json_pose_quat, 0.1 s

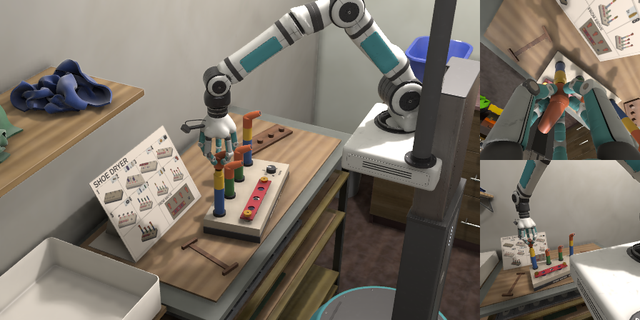R 500 362 275, 0 0 -100, -13 -99 0, 26, tips 0 -21 147, 22 -7 147, 13 17 146, -13 17 147, -22 -7 144. Base. Camera -364 1903 1370, 39 -75 -53, -89 -46 0
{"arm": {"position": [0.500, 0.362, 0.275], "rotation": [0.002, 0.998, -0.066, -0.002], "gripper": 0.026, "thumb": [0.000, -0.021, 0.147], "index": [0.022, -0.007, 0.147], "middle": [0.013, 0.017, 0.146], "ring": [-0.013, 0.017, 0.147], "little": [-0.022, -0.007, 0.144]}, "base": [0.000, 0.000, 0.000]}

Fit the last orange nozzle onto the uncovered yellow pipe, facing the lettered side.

{"arm": {"position": [0.499, 0.363, 0.274], "rotation": [0.001, 0.998, -0.065, -0.002], "gripper": 0.012, "thumb": [0.000, -0.012, 0.142], "index": [0.010, -0.003, 0.141], "middle": [0.008, 0.009, 0.142], "ring": [-0.003, 0.007, 0.141], "little": [-0.016, -0.007, 0.142]}}
